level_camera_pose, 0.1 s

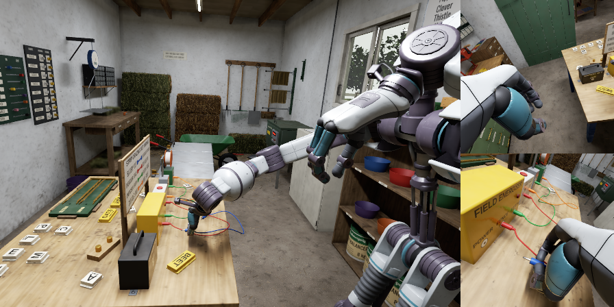R -129 599 928, -19 98 -2, -9 0 100, 0, tips 25 46 132, 27 71 135, 9 55 79. L 208 154 484, -6 98 17, 94 0 35, 23, tips 21 -36 153, 30 -80 155, 6 -80 154. Base. Camera 643, 2 26 96, 100 -6 0
R468650482481598498491500600000t500500500i500500500m500500500 L552539371494598517594500535023t500500500i500500500m500500500 B500500500

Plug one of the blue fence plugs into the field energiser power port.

R464650482481598498491500600000t503523486i505478486 L552539371494598517594500535024
